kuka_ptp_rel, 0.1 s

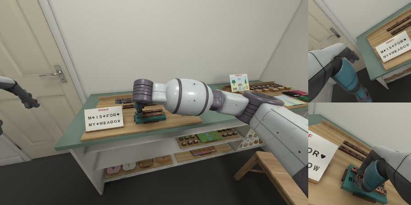R joints 115 41 -78 119 39 -92 82, 764 -79 881, 16 -1 -99, 97 -16 16, 6, tips 21 39 153, 24 74 155, 9 56 79. L joints 103 69 -36 126 73 -97 47, 636 333 1045, 0 0 -100, -100 0 0, 119, tips 22 14 152, 30 -130 154, 6 -130 154. Torso joints 280. Base. Head -16 31. Camera 264 -24 1252, 82 -23 -52, -27 -96 0

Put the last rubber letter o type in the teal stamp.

R: PTP_REL {A1 -0.22, A2 0.02, A3 -0.08, A4 -0.11, A5 -0.25, A6 0.21, A7 -0.01}
R: GRIP(0.0)
